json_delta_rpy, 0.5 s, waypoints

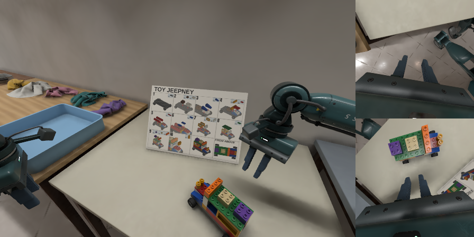R 361 -233 160, -12 17 -98, 82 58 0, 21. L 340 326 151, 0 -1 -100, -81 -58 0, 37. Base. Camera 119 -7 489, 84 -7 -53, -8 -100 0

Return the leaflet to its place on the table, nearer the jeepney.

{"right": {"position": {"x": -18.2, "y": -98.8, "z": -8.0}, "rotation": {"roll": -9.6, "pitch": -6.6, "yaw": 0.5}}, "left": {"position": {"x": -0.5, "y": -0.3, "z": 0.5}, "rotation": {"roll": 0.0, "pitch": 0.8, "yaw": 0.1}}, "base": {"forward": -0.4, "left": -0.2, "turn_left": 0.0}}
